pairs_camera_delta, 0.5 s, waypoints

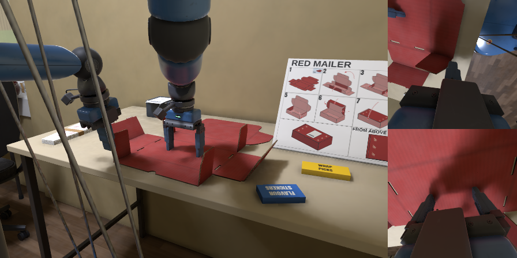R -28 59 837, 3 94 35, 86 15 -48, 94. L -228 43 756, 10 87 47, -49 46 -74, 0. Base. Camera 325, 0 -95 -30

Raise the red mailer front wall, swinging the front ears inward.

R: position x=+1 y=+8 z=+2 | L: position x=+13 y=-23 z=+17 rotation rx=-1.0 ry=-0.1 rz=+0.2 grip=+1 | base forward=+0 left=+0 turn_left=+0.0
